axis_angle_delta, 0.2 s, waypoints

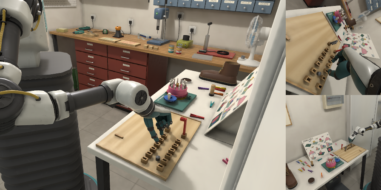R 402 -397 93, 22 -26 -94, 75 66 0, 16, tips 15 25 125, 15 68 125, 6 44 74, -10 41 66, -22 39 60. Base. Camera 121 -904 535, 34 83 -45, 93 -36 5

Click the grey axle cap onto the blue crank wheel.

position: 0.2 0.0 0.0; rotation: 0.37 0.36 0.85 0.1; gripper: 1.5; thumb: 0.0 0.1 0.0; index: 0.0 0.0 0.0; middle: 0.0 0.0 0.0; ring: 0.0 0.0 -0.1; little: 0.0 -0.1 -0.1
base: 0.8 -1.3 -2.8
